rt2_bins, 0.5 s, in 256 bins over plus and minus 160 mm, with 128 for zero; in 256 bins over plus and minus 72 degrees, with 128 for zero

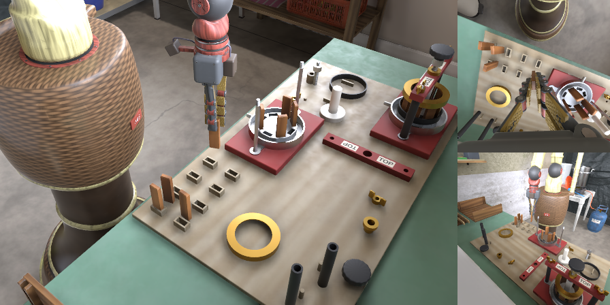R 438 -80 931, 0 -1 -100, -2 100 -1, 8. Camera 663 -780 1530, -19 70 -69, 96 26 0

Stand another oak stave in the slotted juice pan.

0 157 210 152 128 128 147 255
